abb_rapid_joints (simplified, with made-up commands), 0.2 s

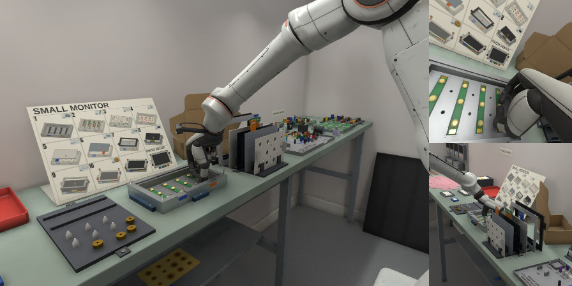R joints 7 21 103 -33 25 33, 719 -91 8, 2 1 -100, 91 -40 1, 0, tips 23 52 155, 26 78 157, 9 64 89, -15 61 79, -31 59 72. Torso joints 405. Base. Camera 129 449 339, 66 -70 -25, -73 -68 -2
MoveAbsJ [6.6,20.8,102.8,-33.1,25.2,33.2], v10, fine, tool0;
g_MoveTo 0.0;
Set_thumb [23.4,51.6,155.1];
Set_index [26.5,77.8,156.6];
Set_middle [9.2,63.6,89.2];
Set_ring [-14.6,61.1,79.4];
Set_little [-31.1,59.5,72.2];
Set_torso [405.4];
Set_base [0.0,0.0,0.0];

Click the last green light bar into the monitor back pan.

MoveAbsJ [6.8,22.0,104.0,-33.9,22.2,35.1], v60, fine, tool0;
Set_thumb [25.0,61.6,151.0];
Set_index [27.7,69.0,152.3];
Set_middle [9.2,63.3,89.1];
Set_ring [-15.0,61.6,79.0];
Set_little [-30.3,59.1,72.6];
Set_base [0.0,0.2,0.0];
